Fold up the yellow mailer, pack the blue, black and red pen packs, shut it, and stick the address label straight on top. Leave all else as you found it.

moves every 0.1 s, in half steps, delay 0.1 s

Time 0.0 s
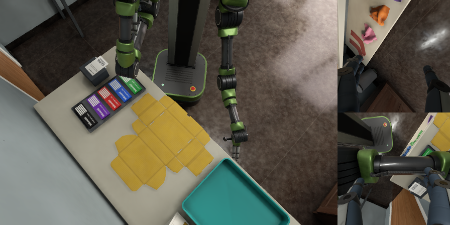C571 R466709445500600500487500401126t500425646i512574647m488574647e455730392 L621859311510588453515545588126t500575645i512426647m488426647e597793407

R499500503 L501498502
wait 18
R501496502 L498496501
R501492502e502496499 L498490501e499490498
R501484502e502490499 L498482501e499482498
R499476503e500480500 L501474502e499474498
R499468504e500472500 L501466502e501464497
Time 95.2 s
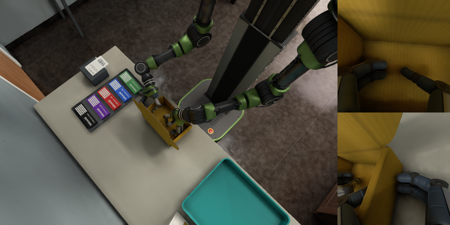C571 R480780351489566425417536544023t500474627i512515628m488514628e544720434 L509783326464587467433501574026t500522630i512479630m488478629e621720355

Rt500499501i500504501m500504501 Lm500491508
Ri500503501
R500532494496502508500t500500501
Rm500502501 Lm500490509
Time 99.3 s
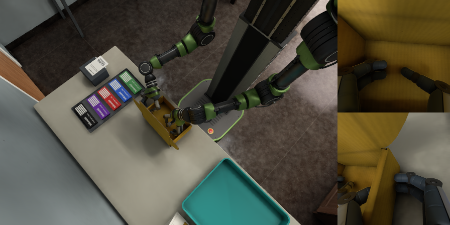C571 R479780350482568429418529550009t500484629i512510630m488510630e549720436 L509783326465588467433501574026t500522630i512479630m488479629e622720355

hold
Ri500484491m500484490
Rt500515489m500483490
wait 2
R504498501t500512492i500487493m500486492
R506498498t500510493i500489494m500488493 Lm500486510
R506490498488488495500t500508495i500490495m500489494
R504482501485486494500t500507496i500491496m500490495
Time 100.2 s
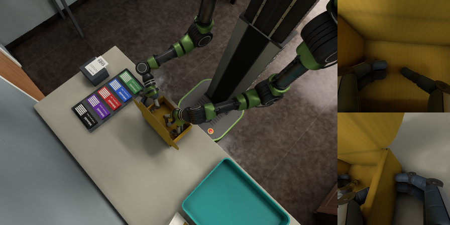C571 R480779350487567427418534546010t500484629i512511631m488511631e546720435 L509783326465588467433501574026t500522630i512479630m488479629e622720355

R504488501485486494500t500506496m500490495
R504498499t500505496i500491495m500491495
R504510499494496500500t500505496
R504518499499500503500i500492496
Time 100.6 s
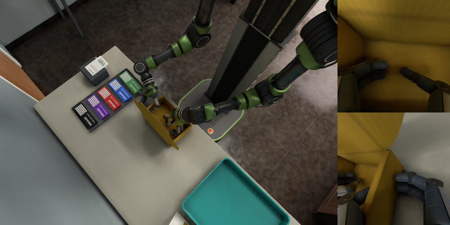C571 R480778350492564423417538541012t500482630i512511631m488511631e543720434 L509783326465588467433501574026t500522630i512479630m488478629e622720356

R506524498502504506500m500492497
R506530498504506507500t500506497i500493497
R507536496507510508500i500495498m500494498
R507540496508510510500 Lm500487510
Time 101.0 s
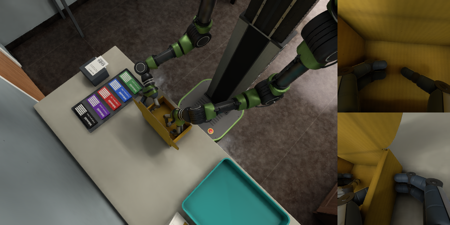C571 R479779350489565425417536543011t500481629i512509629m488509629e544720434 L509783326465588467433501575026t500522630i512479630m488479629e621720355

R507538496505508509500
Lm500488510
L512534505
hold
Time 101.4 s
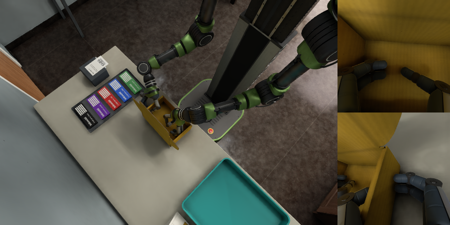C571 R479780351483568429419531549010t500481629i512508628m488508629e546720435 L509783326465588467433501575026t500522630i512479630m488479630e621720355

hold
R505514496492498502500t500503499i500498500m500498500
R505500496492496501500t500499500i500499500m500499500
R505492496t500498500i500501500m500501500
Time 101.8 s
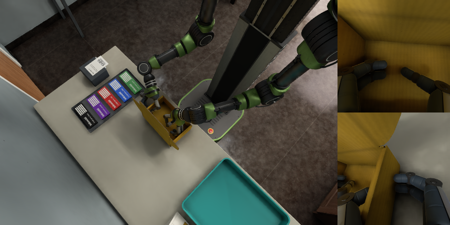C571 R479780351483569429419531550010t500481629i512508629m488509629e547720435 L509783326465588467433501575026t500522630i512479630m488479630e621720355

R504486494t500497500i500503500m500502500
R503484495t500496500i500504500m500503500
R501482496t500492500i500512500m500512500 L512526505
R501480497499504504500t500490500i500519500m500518499 L505488503
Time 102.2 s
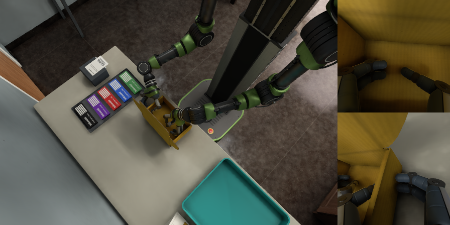C571 R480779350484567427418532548018t500477629i512512629m488513630e547720435 L509783326465588467433501574026t500522630i512479630m488479629e622720355

R502474499506508506500t500495500i500514501m500515500 L501446502
R514460510519514506500m500508501 L507404502500502506500
R531444524531520505500m500502501 L518374498495500512500m500496502
R541430535540522500500t500501501 L543374484492500513500m500508494
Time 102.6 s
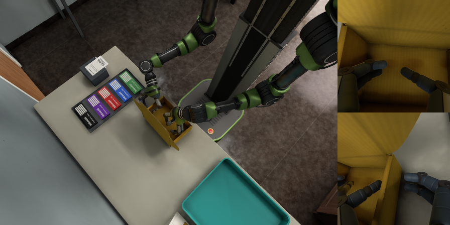C571 R480774350479570432420528553040t500471629i512528630m488528630e551720437 L509774326464588468434500575032t500522630i512479630m488468639e623720356

R545422540543522497500 L562386463491500511500m500510492
R538410540544520494500 L572408437490500509500m500508493
R529398539542518493500 L578426418492500507500
R517382532532514494500 L580438405494500506500
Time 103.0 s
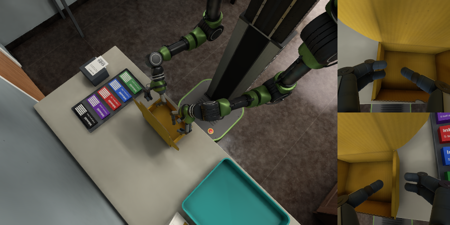C571 R487762357474584453427514567040t500471630i512528630m488528630e559719444 L518756320459584465434499575027t500522630i512479630m488478631e631720359

R507368527522510497500 L584440401494500506500
R500358521516506499500 L586442401
R496352520513504500500 L586442401493498504500
R495352518511504501500 L586442401493498504500
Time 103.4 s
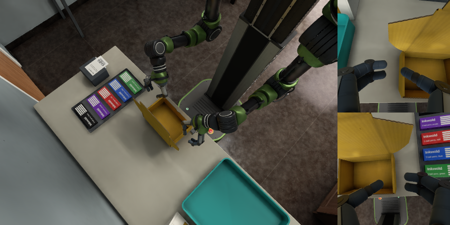C571 R488741362473590466431507572040t500471630i512528630m488528630e557719443 L531747304456581462434499575026t500522630i512479630m488478630e634719364

R494352519511504501500 L586442401493498504500
R494352519507506502500 L585442399493500504500
R495358518503506503500 L585442399495500504500
R498396513501506502500 L585442399495500504500
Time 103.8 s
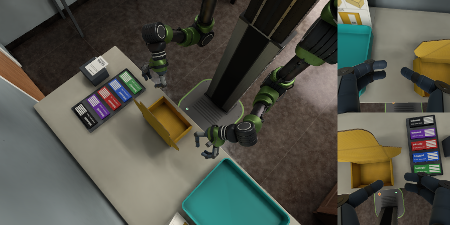C571 R487718364471591471433503574040t500471630i512528630m488528630e547720436 L545737288453579460434499575026t500522630i512479630m488478630e630719365

L586442401496500506500
L586440401494498506500
L585440399
R501498502 L585440399493498504500
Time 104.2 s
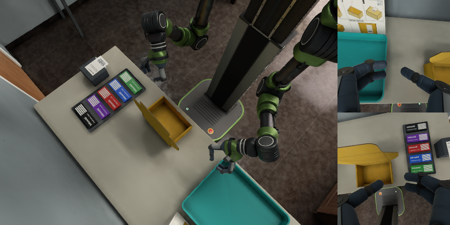C571 R486708366470591471435502576040t500471630i512528630m488528630e540719430 L558728272450576458434499575026t500522630i512479630m488478630e625720359

L585440399495500504500
L586442401495500504500
L586440401493500504500
L586442401492496507500
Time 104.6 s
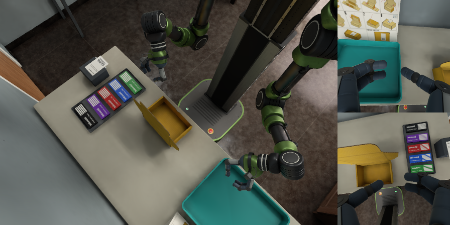C571 R486707366470591472435502576040t500471630i512528630m488528630e539719430 L571719256449573456434499575026t500522630i512479630m488478630e622719345

L583444406492494509500
L560458432494494506500
L534476464
L513490487
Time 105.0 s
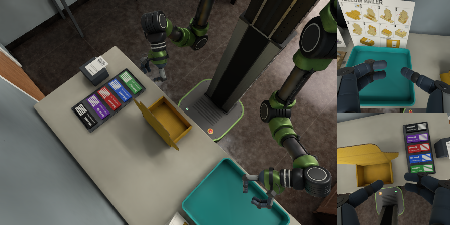C571 R486707365470591472435502576040t500471630i512528630m488528630e539719430 L583711242447570452432499574026t500522630i512479630m488478630e624716331

L504496499498498501500
hold
hold
hold
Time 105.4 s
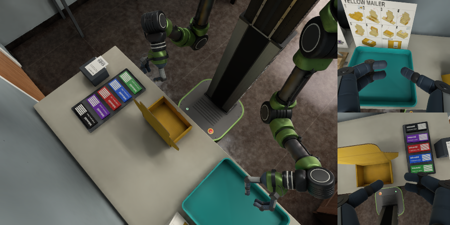C571 R486708366470591472435502576040t500471630i512528630m488528630e539719430 L584710241447569451432499573026t500522630i512479630m488478630e624716330

Rt500496502i500503503m500503503
Rt500479509i500520510m500520510
Rt500454510i500548510m500548510
Rt500439499i500564498m500564498
Rt500449490i500554488m500554488
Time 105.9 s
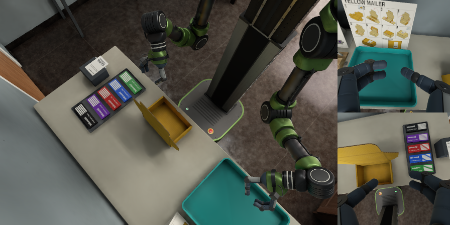C571 R486708365470591472435502576080t500451639i512548641m488548641e539719430 L584710241447569451432499573026t500522630i512479630m488478630e624716330

Rt500471488m500530486
Rt500486491
hold
hold
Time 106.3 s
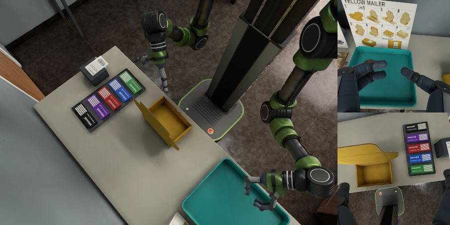C571 R486708365470591472435502576126t500400629i512601630m488601630e539719430 L584710241447569451432499573026t500522630i512479630m488478630e624716330

B500497500
B500489500
B501477500
R494500508500500500500 L496494508 B501465501
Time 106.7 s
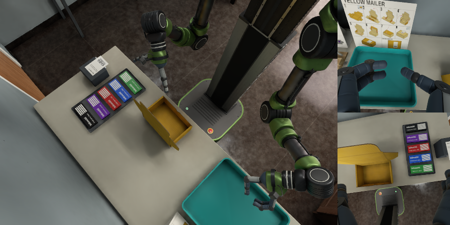C571 R486707366470591472435502576126t500397627i512602629m488600630e538719431 L583711242447569451432499573026t500522630i512479630m488478630e623716331

B501454501
B501445501
B502439501
B502435501
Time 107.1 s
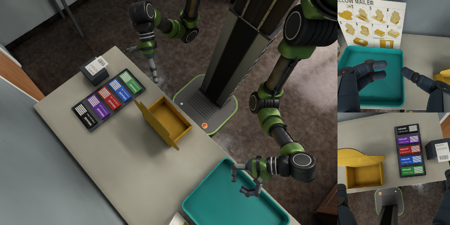C571 R472708379470591472434502576126t500397627i512602629m488600630e525719444 L570710255447569451432499573026t500522630i512479630m488478630e610716344

B502434501
B501435501
B501438501
B501443501
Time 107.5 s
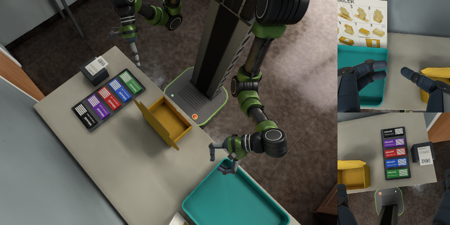C571 R452708398470591472434502575126t500397627i512602629m488600630e505719462 L550710274447569451431499573026t500522630i512479630m488478630e590716363

B501451501
B501461501
B501472501
R509498495 B501484500
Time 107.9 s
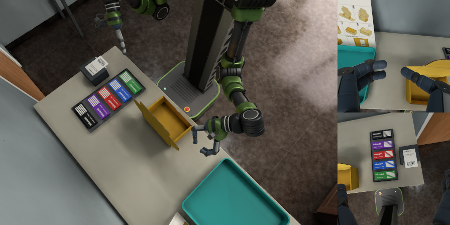C571 R436708413470591471434502575126t500397627i512602629m488600630e490719477 L535710290447569450431500572026t500522630i512479630m488478630e575716378

hold
hold
hold
hold
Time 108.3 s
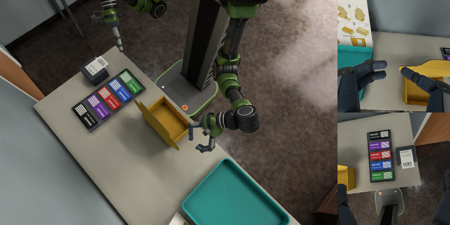C571 R434708415470591472434502575126t500397627i512602629m488600630e487719480 L533710292447569450431500572026t500522630i512479630m488478630e572716380

hold
hold
hold
hold
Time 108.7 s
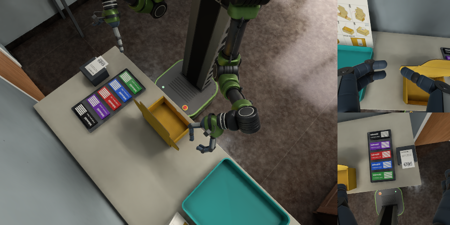C571 R434708415470591472434502575126t500397627i512602629m488600630e487719480 L533710292447569450431499573026t500522630i512479630m488478630e572716380

hold
hold
R501504502 L501504502
R499514504e500514500 L499512504e500514500
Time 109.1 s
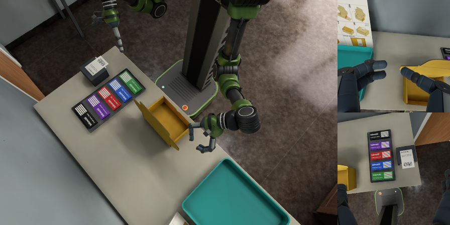C571 R434708415470591472434502575126t500397627i512602629m488600630e487719480 L533710292447569450431499572026t500522630i512479630m488478630e572716380

R501528504e499530498 L499526504e500528500
R501542504e497546499 L501540502e499544498
R501554502e500554500 L501554502e500552500
R500566500e506556504 L501566502e499558504
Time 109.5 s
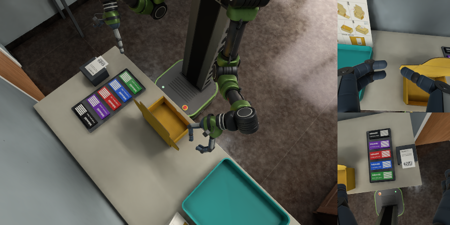C571 R434711415470591472434502575126t500397627i512602629m488600630e487723480 L533714292447569450431499572026t500522630i512479630m488478630e572720381

R501566502e506558504 L501564502e499558504
R501564502e506558504 L501562502e499558503
R501558504e503556501 L501558502e500556500
R501556502e500556500 L501556502e500556500
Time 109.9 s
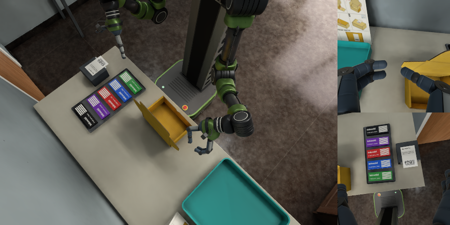C571 R434722415470591472434502575126t500397627i512602629m488600630e488732481 L533724292447569450431499573026t500522630i512479630m488478630e572729381

R501556502e500556500 L501554502e500556500
R501552502e497556499 L501552502e499556498
R501554502e497556499 L501554502e499556498
R501554502e499556498 L501554502e500556500
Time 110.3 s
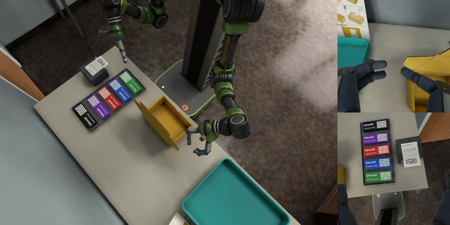C571 R434731415470591472434502575126t500397627i512602629m488600630e488741481 L533733292447569450431499572026t500522630i512479630m488478630e572738381

R501554502e497556499 L501552504e499556498
R501554502e497556499 L501552504e499556498
R501556502e500556500 L501554502e500556500
R501554502e500556500 L501554502e500556500
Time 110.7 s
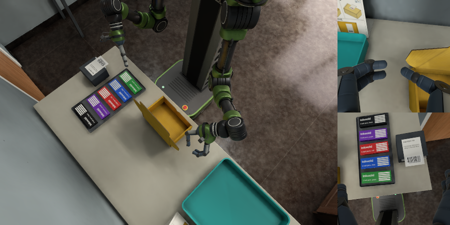C571 R434739415470591472434502575126t500397627i512602629m488600630e488750481 L533742292447569450431499572026t500522630i512479630m488478630e572747381

R501554504e500556500 L501554502e500556500
R501554504e497556499 L501554502e499556498
R501556502e499558498 L501554502e499558498
R501552502e495558497 L501552502e499558496
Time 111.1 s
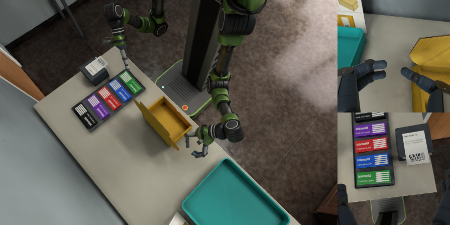C571 R434748415470591472434502575126t500397627i512602629m488600630e488759481 L533751292447569450431499572026t500522630i512479630m488478630e572755381

R501544502e489556491 L501544502e500556494
R501530502e489544493 L501530502e500542494
hold
hold
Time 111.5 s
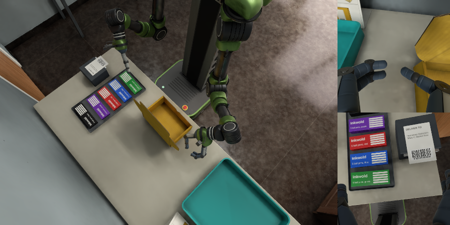C571 R434756415470591472434502575126t500397627i512602629m488600630e487768480 L533759292447569450431499572026t500522630i512479630m488478630e572764381

hold
hold
R503516459506500494500t500506504i500495503m500494503
R504530415513498487500t500513509i500487508m500487508
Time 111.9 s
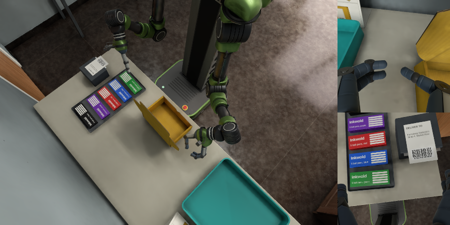C571 R434757415470591472434502575126t500397627i512602629m488600630e487769480 L533759292447569450431499572026t500522630i512479630m488478630e572765380

R506540376519496481500i500487508m500487508
R508542363520496479500t500510507i500489507m500495503
R509542360520496479500t500505503i500496502m500496503
R509540367519498479500t500503502i500497501m500498501
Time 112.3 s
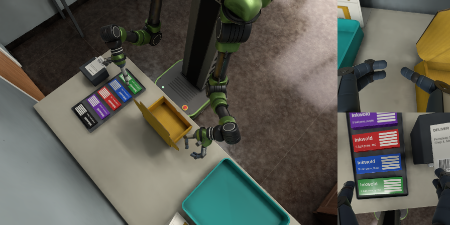C571 R435763397480596481433500574126t500411636i512588638m488588637e480767470 L533759291447569450431499572026t500522630i512479630m488478630e572765380

R508528403514498485500t500509505i500493504m500492505
Rt500502501i500499501m500498501
Rt500508504i500495503m500494503
Rt500496498i500502499m500503499
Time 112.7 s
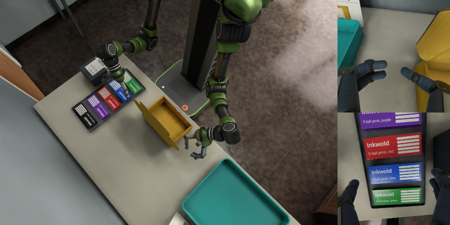C571 R437768382487599489432499574126t500416640i512584640m488584640e474763458 L533759291447569450431499572026t500522630i512479630m488478630e572765380

Rt500496498i500502499
hold
hold
hold
R499500503
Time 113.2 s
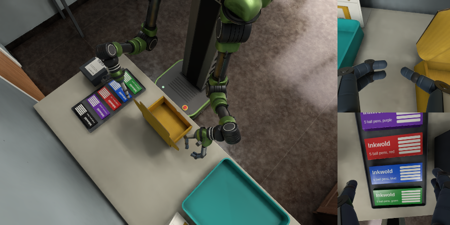C571 R437768382488599489432500573126t500413638i512585639m488586640e474763458 L533759292447569450431499572026t500522630i512479630m488478630e572765380

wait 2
R496526508i500501500
R494552513500502500500
R494568513m500500499
R497566509
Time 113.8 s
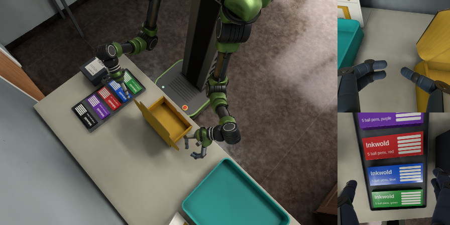C571 R436771382488599489432500574126t500413638i512587639m488586640e474763459 L533759291447569450431499572026t500522630i512479630m488478630e572765380

R497556505
R499546504
R499528503
hold
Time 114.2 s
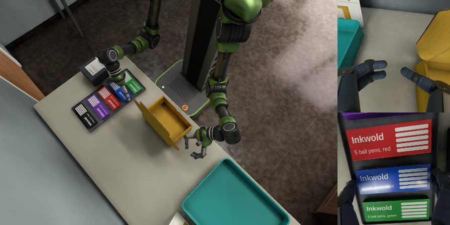C571 R436780383487599489433500574126t500413638i512587639m488587638e477765463 L533759292447569450431499572026t500522630i512479630m488478630e572765380

hold
Rm500498502
hold
hold
Rt500504503i500494504m500501499
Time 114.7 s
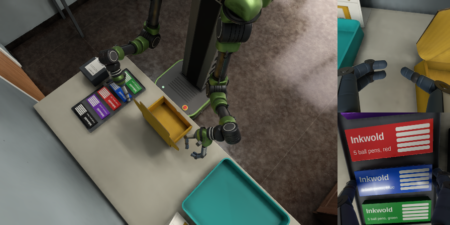C571 R436781383487598489433499574126t500413638i512587639m488588638e477765463 L533759292447569450431499572026t500522630i512479630m488478630e572765380

hold
Rt500504503i500493504
Rt500505502i500495502m500496502
Rt500515506i500486505m500488506
Rt500526509i500478508m500480509
Rt500529510i500476508m500478509
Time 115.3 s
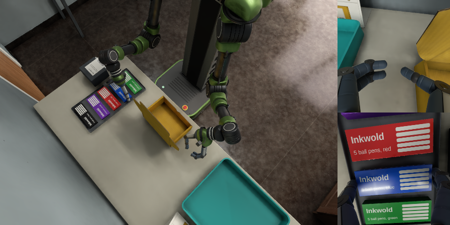C571 R436781383487598489433500574126t500414639i512583641m488588637e477765463 L533759292447569450431499572026t500522630i512479630m488478630e572765380

R499510504m500478510
R499508504
R499502504
R499492504
R499478504
R499446504
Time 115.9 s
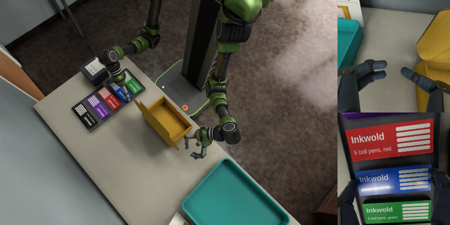C571 R436780383487599489433500574126t500418640i512583641m488585639e477765463 L533759291447569450431499573026t500522630i512479630m488478630e572765380

R503410501i500473509m500484506
R522390497
R556400492
R594426486
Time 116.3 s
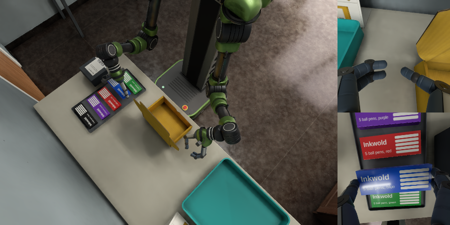C571 R437767383487599488433500574126t500418640i512583641m488583640e474763459 L533759292447569450431499572026t500522630i512479630m488478630e572765380

R620454482500500500500
R636472479i500473509m500486506
R642482477
R642486471
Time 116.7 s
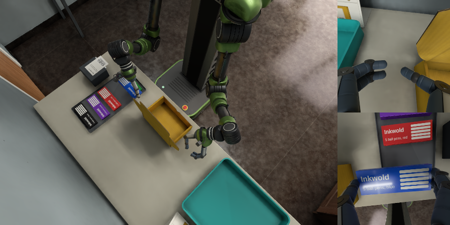C571 R455760380487598489433499574126t500418640i512582641m488583640e478763456 L533759292447569450431499572026t500522630i512479630m488478630e572765380

R638488464
R630492447
R617494426
R607498409i500472509m500487505
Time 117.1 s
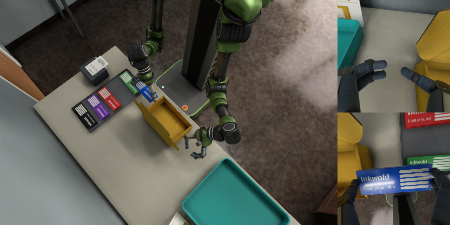C571 R477758373487598489433499574126t500418640i512582641m488583640e486763453 L533759292447569450431499572026t500522630i512479630m488478630e572765380

R599500398
R598502395
R596502393
R596500393
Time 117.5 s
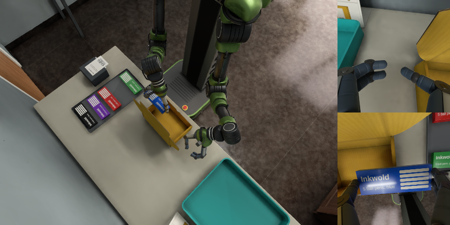C571 R493758357487599489433499574126t500418640i512582641m488583640e491759443 L533759291447569450431499572026t500522630i512479630m488478630e572765380

R595500391
R580500411i500471509m500488505
R553500443
hold
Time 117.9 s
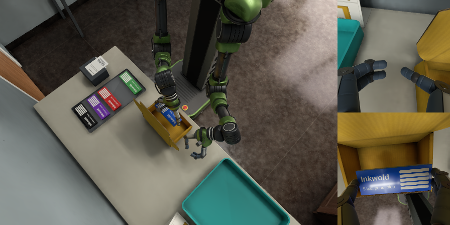C571 R508759340487599490433499574126t500418640i512582641m488583640e497753432 L533759291447569450431499572026t500522630i512479630m488478630e572765380

R506498494
hold
Ri500470509m500489504
R498504501
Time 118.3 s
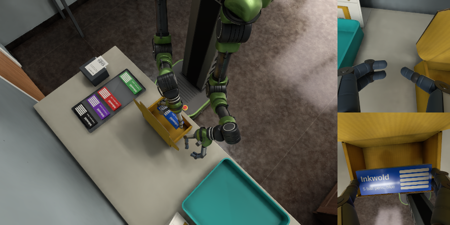C571 R509759338487599489433500574126t500418640i512582641m488583640e499751430 L533759292447569450431499573026t500522630i512479630m488478630e572765381

R498534501
R496570499
R496600501i500469510
R499612503
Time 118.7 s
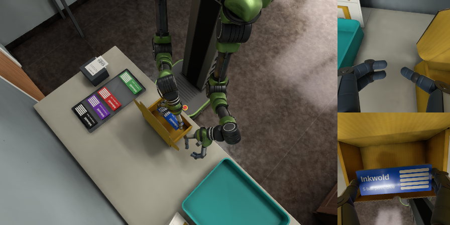C571 R509765338487599489433500574126t500418640i512582641m488583640e498752431 L533759291447569450431499572026t500522630i512479630m488478630e572765381

R499594503
R501570504
R501538502
hold
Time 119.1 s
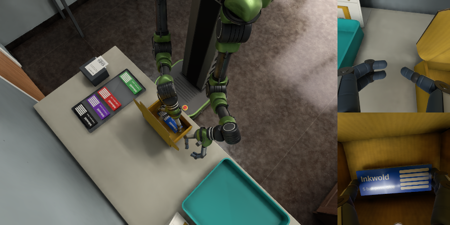C571 R509780338487599489433500574126t500418640i512582642m488583640e498756437 L533759292447569450431499572026t500522630i512479630m488478630e572765380

hold
Ri500468509m500490504
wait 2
R499502503t500512505i500484506m500495502
R499498503t500499500i500500501m500500501
R499484503t500498499i500501499m500501499
R499462503t500498498i500502498m500503498
